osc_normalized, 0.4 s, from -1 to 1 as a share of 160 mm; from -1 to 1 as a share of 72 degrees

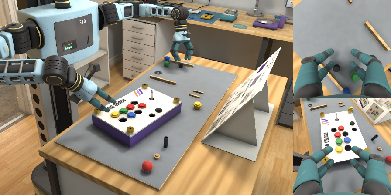R 454 -164 150, 16 68 -71, 97 -23 0, 44, tips 18 -30 131, 19 30 131, -19 30 131, -19 -30 131. L 374 464 89, 30 -19 -93, -52 -85 1, 40, tips 19 28 131, 19 -28 131, -19 -28 131, -19 28 131. Base. Camera 1082 -743 679, -52 68 -52, 78 63 3

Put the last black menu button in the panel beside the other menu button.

[0.000, 0.002, 0.000, 0.000, 0.000, 0.000, 0.22, 0.000, 0.000, 0.000, 0.000, 0.000, 0.000, 0.000, 0.000, 0.000, 0.000, 0.000, 0.000, -0.054, 0.123, -0.065, -0.002, 0.002, -0.014, 0.28, 0.000, 0.000, 0.000, 0.000, 0.000, 0.000, 0.000, 0.000, 0.000, 0.000, 0.000, 0.000, 0.000, 0.000, 0.000]
